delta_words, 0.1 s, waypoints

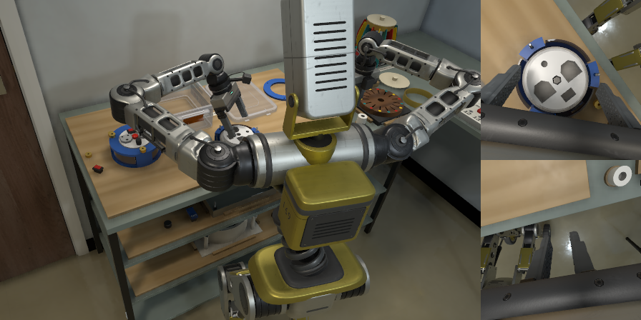R 421 719 1117, 0 100 0, 88 0 48, 26. L 47 769 1038, 44 88 -15, -33 0 -95, 106. Base. Camera 1705, 5 66 75, 100 -7 0

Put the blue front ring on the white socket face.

R right 0 L left 1 B500500585
